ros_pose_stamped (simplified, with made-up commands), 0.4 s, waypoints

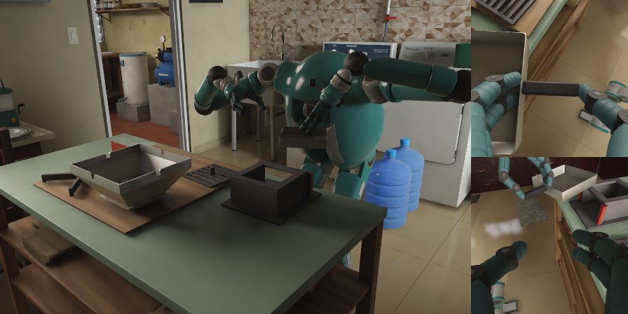R 416 -70 176, 16 89 -42, 98 -18 -2, 51, tips 0 -35 145, 12 34 146, -12 34 146. L 419 145 151, 28 -50 -82, -89 -46 -3, 62, tips 0 40 145, 12 -39 146, -12 -39 146. Base. Camera 1507 780 489, -71 -62 -33, -65 76 -3
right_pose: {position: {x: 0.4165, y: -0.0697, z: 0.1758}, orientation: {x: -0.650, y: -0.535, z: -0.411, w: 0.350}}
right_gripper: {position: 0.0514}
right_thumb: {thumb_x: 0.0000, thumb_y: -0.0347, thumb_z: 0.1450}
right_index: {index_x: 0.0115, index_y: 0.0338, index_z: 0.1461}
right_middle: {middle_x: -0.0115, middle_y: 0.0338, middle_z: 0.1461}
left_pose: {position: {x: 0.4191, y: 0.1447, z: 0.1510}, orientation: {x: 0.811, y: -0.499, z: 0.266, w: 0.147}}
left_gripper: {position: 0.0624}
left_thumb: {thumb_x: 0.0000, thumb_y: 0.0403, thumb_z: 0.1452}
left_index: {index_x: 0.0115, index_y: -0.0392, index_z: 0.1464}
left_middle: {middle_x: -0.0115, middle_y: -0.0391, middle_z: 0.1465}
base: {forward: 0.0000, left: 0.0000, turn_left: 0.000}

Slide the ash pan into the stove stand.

right_pose: {position: {x: 0.4163, y: -0.0697, z: 0.1758}, orientation: {x: -0.650, y: -0.535, z: -0.411, w: 0.350}}
right_gripper: {position: 0.0519}
right_thumb: {thumb_x: 0.0000, thumb_y: -0.0350, thumb_z: 0.1451}
right_index: {index_x: 0.0115, index_y: 0.0341, index_z: 0.1461}
right_middle: {middle_x: -0.0115, middle_y: 0.0341, middle_z: 0.1461}
left_pose: {position: {x: 0.3958, y: 0.1830, z: 0.1040}, orientation: {x: 0.731, y: -0.613, z: 0.242, w: 0.179}}
left_gripper: {position: 0.0476}
left_thumb: {thumb_x: 0.0000, thumb_y: 0.0048, thumb_z: 0.1353}
left_index: {index_x: 0.0115, index_y: -0.0113, index_z: 0.1404}
left_middle: {middle_x: -0.0115, middle_y: -0.0114, middle_z: 0.1403}
base: {forward: 0.0000, left: -0.0002, turn_left: 0.000}
